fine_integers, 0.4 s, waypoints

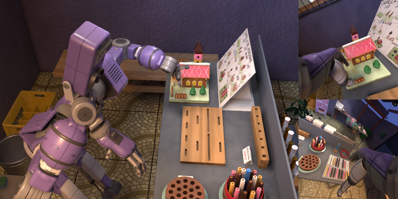R 417 -270 1284, 0 0 -100, 100 0 0, 96, tips 15 -12 123, 21 106 124, 4 106 125, -13 107 122. L 311 563 949, 21 10 -97, 39 -92 -1, 31, tips 15 -15 124, 15 -78 125, 6 -44 74, -10 -40 66. Base. Camera 786 -884 2171, -31 68 -66, 92 39 -3
41704,-26969,128424,-22223,-22196,-2,9600,1496,-1206,12306,2111,10565,12424,395,10633,12532,-1254,10669,12163,31126,56255,94927,-30018,-5996,-3541,3103,1538,-1516,12450,1545,-7835,12521,607,-4404,7365,-997,-4045,6560,0,0,0

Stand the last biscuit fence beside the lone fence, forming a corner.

41687,-26928,128448,-22221,-22206,-17,9600,1492,-1200,12307,2112,10562,12425,393,10631,12533,-1256,10666,12164,31330,56352,96068,-30020,-6002,-3502,3195,1548,-1402,12447,1548,-7894,12518,605,-4405,7376,-995,-4045,6570,-32,-13,0
